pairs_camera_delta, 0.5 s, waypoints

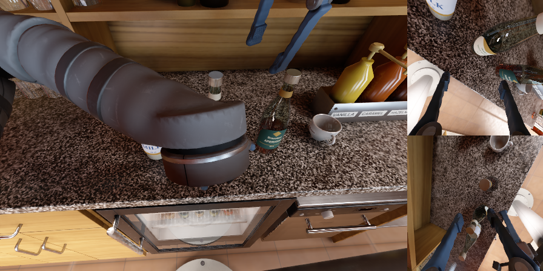R 119 -160 345, -9 40 91, 47 82 -31, 62. L 48 63 414, 20 24 95, 77 -64 1, 124. Camera 474, 0 -66 -76

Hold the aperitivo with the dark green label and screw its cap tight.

R: position x=+59 y=+2 z=+3 rotation rx=+3.1 ry=-14.0 rz=-38.6 | L: position x=+89 y=-21 z=+43 rotation rx=+20.2 ry=+9.9 rz=+40.9 grip=+1
